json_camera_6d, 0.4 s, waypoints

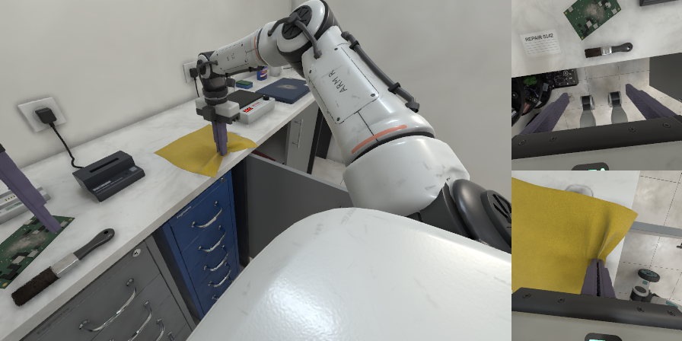R -111 -65 712, 0 79 61, 84 33 -43, 3. L -306 102 235, 0 79 61, 55 -51 66, 128. Camera 1198, 0 -79 -61
{"right": {"position": [-0.111, -0.065, 0.712], "rotation": [0.547, -0.514, 0.661, 0.837, 0.334, -0.433], "gripper": 0.003}, "left": {"position": [-0.306, 0.102, 0.235], "rotation": [-0.837, -0.336, 0.432, 0.547, -0.514, 0.660], "gripper": 0.128}}

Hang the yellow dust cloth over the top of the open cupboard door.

{"right": {"position": [-0.111, -0.075, 0.704], "rotation": [0.552, -0.512, 0.658, 0.834, 0.340, -0.435], "gripper": 0.006}, "left": {"position": [-0.307, 0.102, 0.235], "rotation": [-0.837, -0.335, 0.432, 0.547, -0.514, 0.661], "gripper": 0.128}}
